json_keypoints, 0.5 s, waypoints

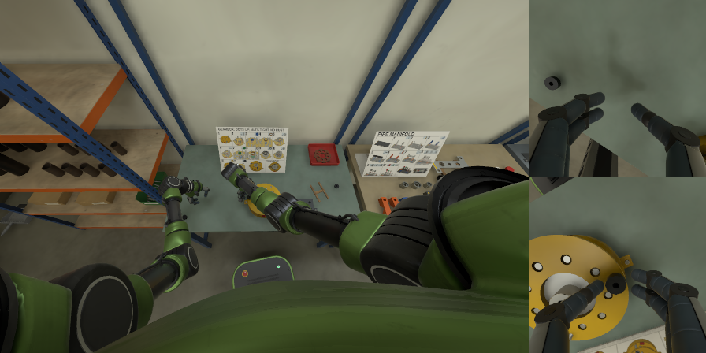R 503 3 912, 0 2 -100, 48 88 2, 35, tips 0 -27 145, 12 25 146, -12 25 147. L 541 265 919, 0 0 -100, 45 -89 0, 35, tips 0 26 145, 12 -25 147, -12 -26 147. Base. Head -11 60. Camera 100 -10 1827, 49 -9 -87, -19 -98 0
{"right": {"points": [503.5, 0.6, 1031.8, 489.9, -20.8, 911.4, 516.4, 27.1, 912.3], "thumb": [0.0, -26.7, 145.2], "index": [11.5, 25.4, 146.4], "middle": [-11.5, 25.0, 146.8]}, "left": {"points": [541.5, 265.0, 1038.7, 553.8, 240.3, 918.8, 529.0, 289.0, 918.6], "thumb": [0.0, 26.4, 145.4], "index": [11.5, -25.0, 146.8], "middle": [-11.5, -25.8, 146.9]}, "base": [0.0, 0.0, 0.000], "head": [-0.186, 1.050]}

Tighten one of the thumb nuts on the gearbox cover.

{"right": {"points": [502.9, 0.6, 1032.0, 523.4, -16.7, 911.9, 481.2, 18.6, 912.2], "thumb": [0.0, -26.6, 145.2], "index": [11.5, 25.5, 146.4], "middle": [-11.5, 24.9, 146.9]}, "left": {"points": [541.6, 264.8, 1038.8, 553.8, 240.4, 918.9, 529.2, 288.6, 918.8], "thumb": [0.0, 26.7, 145.5], "index": [11.5, -24.9, 146.9], "middle": [-11.5, -25.7, 147.0]}, "base": [-0.1, 0.1, 0.000]}
